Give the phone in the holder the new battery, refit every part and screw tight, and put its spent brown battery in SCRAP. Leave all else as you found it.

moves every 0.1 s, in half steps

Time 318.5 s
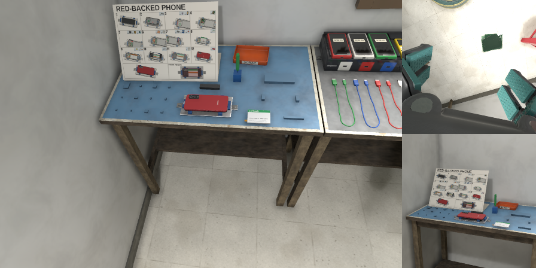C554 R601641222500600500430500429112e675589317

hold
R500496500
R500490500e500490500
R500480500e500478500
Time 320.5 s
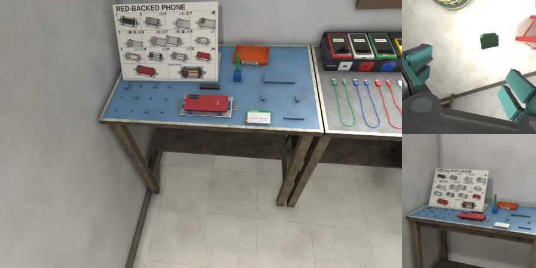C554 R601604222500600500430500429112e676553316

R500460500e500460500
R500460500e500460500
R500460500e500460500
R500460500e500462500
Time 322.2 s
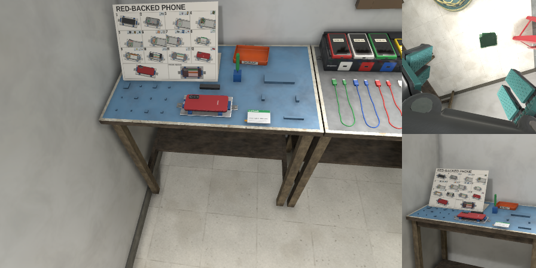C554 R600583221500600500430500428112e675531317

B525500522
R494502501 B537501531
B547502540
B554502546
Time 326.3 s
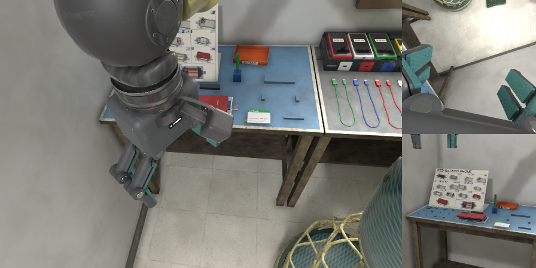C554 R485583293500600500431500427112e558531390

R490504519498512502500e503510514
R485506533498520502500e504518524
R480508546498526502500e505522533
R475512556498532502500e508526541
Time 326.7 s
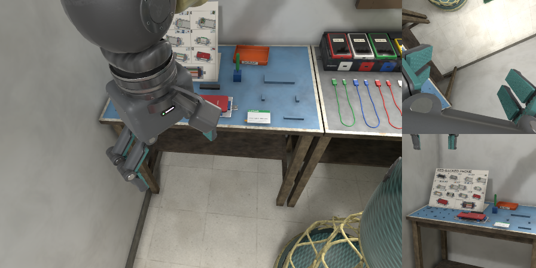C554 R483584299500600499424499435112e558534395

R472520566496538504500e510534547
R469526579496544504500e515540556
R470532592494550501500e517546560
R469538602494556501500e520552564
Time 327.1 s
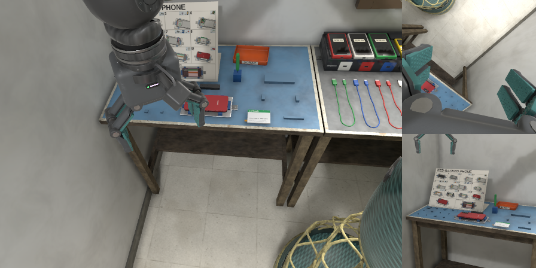C554 R477589314497600496408495461112e561543406

R470546610496560502500e524558566
R471552616496564500500e526562567
R475560622496568500500e530566567
R480570627496570500500e536570568
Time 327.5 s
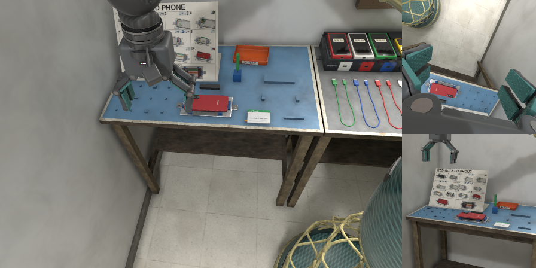C554 R470601341494600494401495513112e567556420

R488578629496572498500e540572566
R494584630496572498500e543572562
R500588629496572496500e547572559
R509592625498570496500e547576555
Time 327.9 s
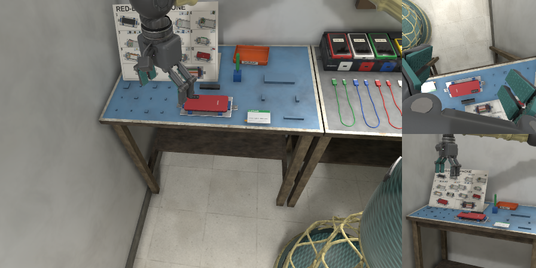C554 R469617366493600494418498557112e577572434

R515594620500568496500e552570551
R522594612501566494500e550566545
R527592605501562494500e552564541
R531590597501558494500e549558535
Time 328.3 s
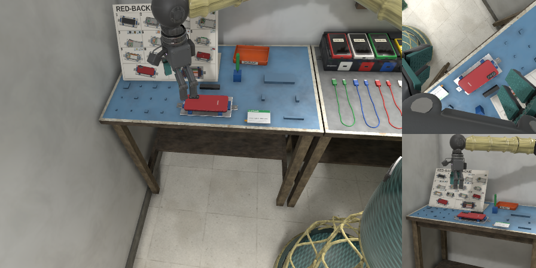C554 R473639394495600496461502592112e587587444

R534584587503552494500e549552531
R533576577502546496500e546550526
R532566567502542496500e542540522
R531558555502536496500
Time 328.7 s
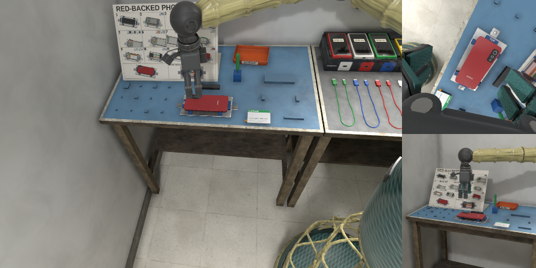C554 R481656412498600498496502600112e597598449

R526548545502528496500e525526512
R519534532502520496500e519526508
R514524521502514498500
R507512509
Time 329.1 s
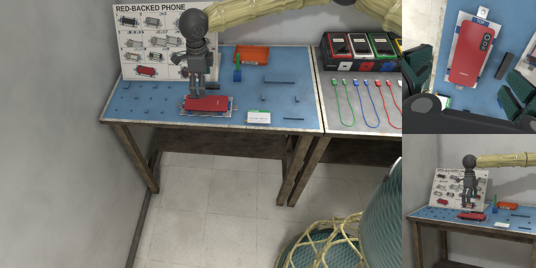C554 R485665419500600499513501599112e602603452

R502502502502502500500
hold
hold
hold
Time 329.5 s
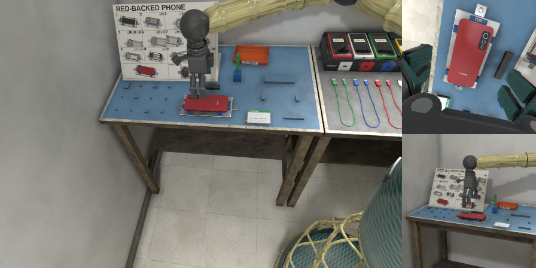C554 R486665420500600500514500599112e602603452

R498512500500500500494
R496526500500500498484
R496544500500498498500
R494550499500498500478
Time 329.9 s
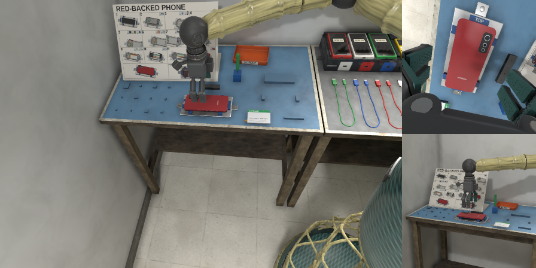C554 R485672420501600500513500599112e601605451

R496546500
R496532500
R498516500500500500500
hold
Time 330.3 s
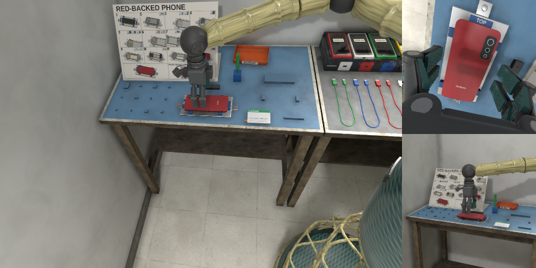C554 R484678420501600500513500599090e600608451

R500500500
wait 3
R510514497
R520528496e518522506
R520536498
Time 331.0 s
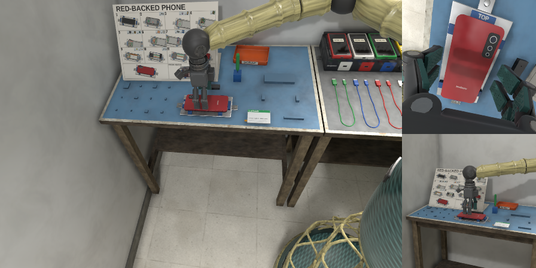C554 R486681419500600500513500599090e602610451

R512532499
R504520498
R502510498500498500484
hold
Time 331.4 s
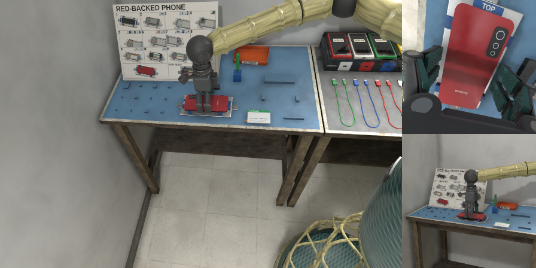C554 R488685419501600500513500599090e603612451

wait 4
R500498500
R500496500
R500492500
R500490500
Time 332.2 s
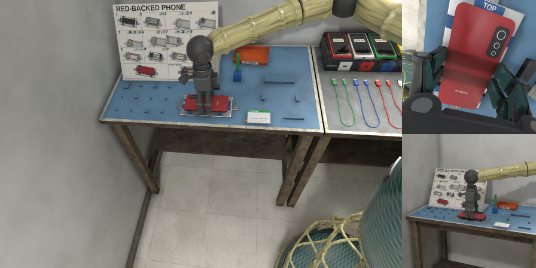C554 R488686419500600500512500599078e603612452

R500486500
R500490498
R500490498
R502486500
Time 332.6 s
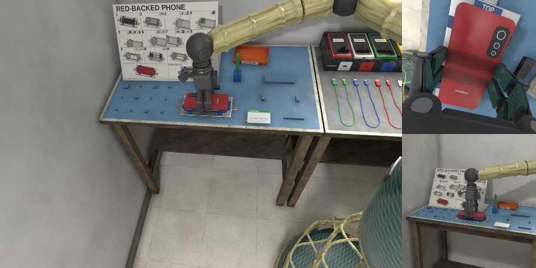C554 R488683419500600500512500599078e604611452

R514482501
R530480503
R564490504
R594502505
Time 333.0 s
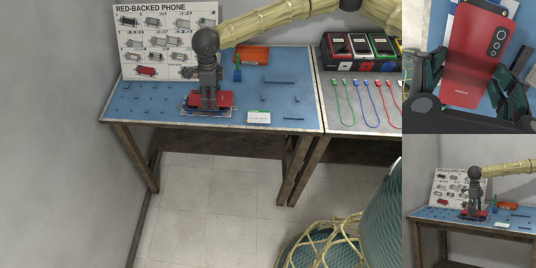C554 R495680420500600500512500599078e610609454

R610508508e600508527
R612510508
R614512508
R614510508
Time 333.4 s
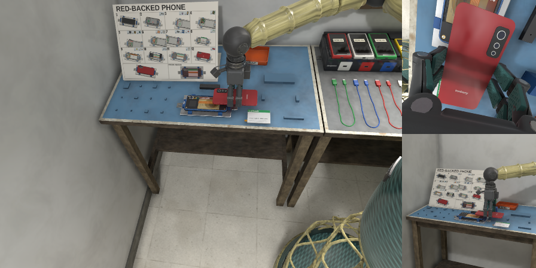C554 R516682421500600500512500599078e633609459

R614508508
R614508508e610506504
R614510508
R610510506
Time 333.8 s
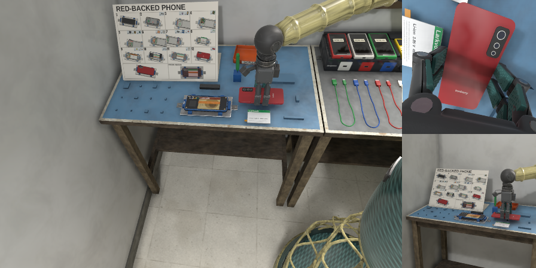C554 R540683423500600500512500599078e657610460

R592508506
R572508505
R538504501
hold
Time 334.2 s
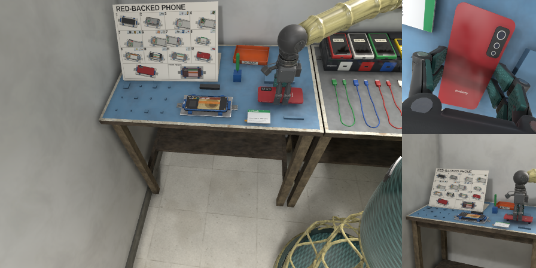C554 R559685424500600500512500599078e673609458

R500500500
hold
hold
R500506498
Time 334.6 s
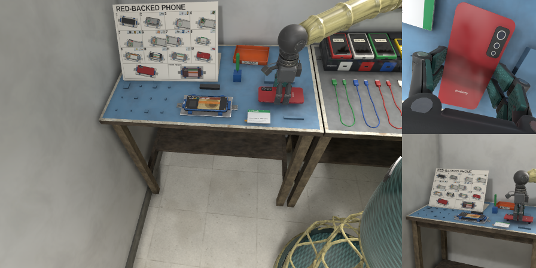C554 R559685424500600500512500599078e673608458

R498512498
R498516500
R500514500
R500510500
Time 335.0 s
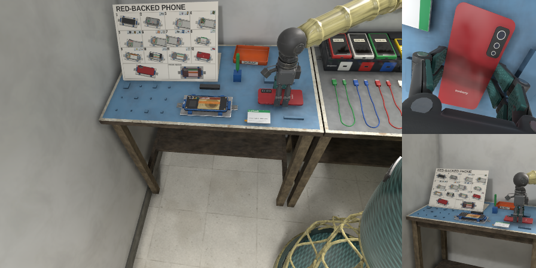C554 R559688424501600499512500599078e673609458

R498506500
R498504500
hold
hold
R500504500500500500510
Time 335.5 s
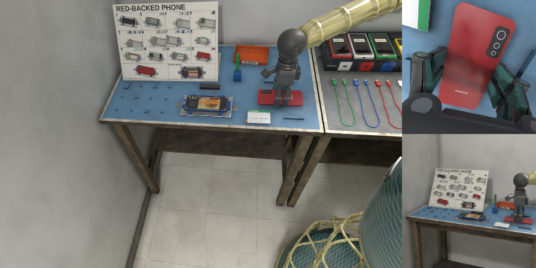C554 R559689424500600499512500599078e672610458

R500504500500500500508
hold
hold
R498494498
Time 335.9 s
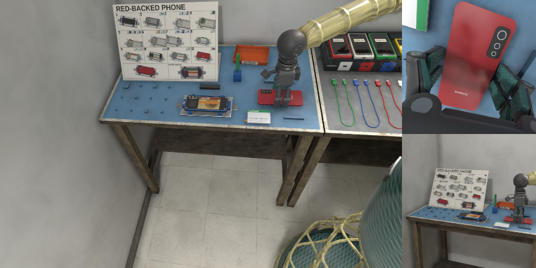C554 R559690424500600499512501599086e672610458

R498490498
R500480500
R500466500e504496498
R489450509500512500490
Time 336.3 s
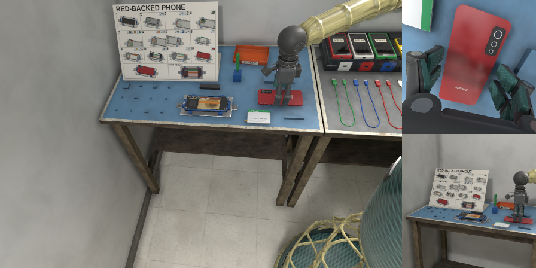C554 R559686424500600500512500599086e673609458

R470438521500528500500
R451430536500544500481
R440430545500556500500
R435432550500560500484
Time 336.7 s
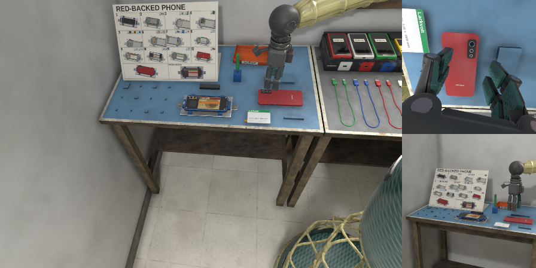C554 R551673430500600499536501593062e667604459

R433432552500562500500e445480507
R431434552502564500487e441484505
R431442554502564498500
R427452556502562500496
